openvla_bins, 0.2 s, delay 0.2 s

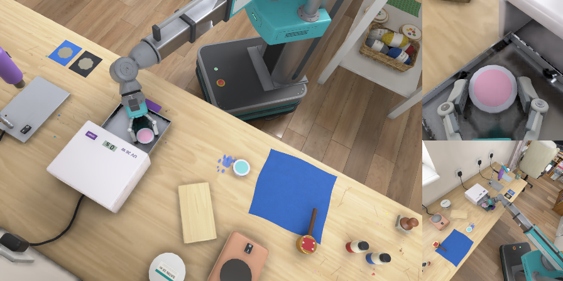R -195 -14 862, 26 94 23, -92 31 -23, 52. Camera 827, 9 -40 -91

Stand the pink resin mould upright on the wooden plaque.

128 128 128 128 128 128 163
